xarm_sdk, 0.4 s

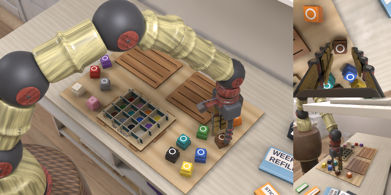R 403 -516 903, 0 1 -100, -84 -54 0, 42. Base. Camera -449 -526 2109, 61 18 -77, 20 -98 -7
arm.set_servo_cartesian([402.7, -516.3, 902.8, -179.9, 0.3, -57.1])
arm.set_gripper_position(271)
base.move(0.0, 0.0, 0.0)

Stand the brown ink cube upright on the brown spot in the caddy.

arm.set_servo_cartesian([405.4, -514.9, 899.7, -180.0, -0.1, -56.8])
